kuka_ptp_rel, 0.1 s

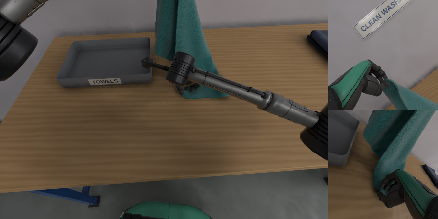R joints 69 21 -76 96 23 -94 86, 551 -24 16, 4 -2 -100, 94 -33 4, 12, tips 15 36 122, 21 62 124, 4 64 124, -13 62 122, -28 64 109. L joints 97 19 -62 83 23 -74 54, 704 26 375, 58 -1 -82, -82 1 -58, 1, tips 15 -41 122, 21 -58 125, 4 -57 125, -12 -52 121, -27 -54 109. Torso joints 212. Base. Head 5 45. Camera 149 7 450, 58 6 -81, 9 -100 -1

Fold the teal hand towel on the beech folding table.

R: PTP_REL {A1 -0.02, A2 -0.01, A3 -0.01, A4 -0.06, A5 -0.03, A6 0.06, A7 0.00}
R: GRIP(0.0)
R: SET_thumb({thumb_x -0.1, thumb_y 1.0, thumb_z -0.3})
R: SET_little({little_x 0.0, little_y -1.0, little_z 0.0})
L: GRIP(0.0)
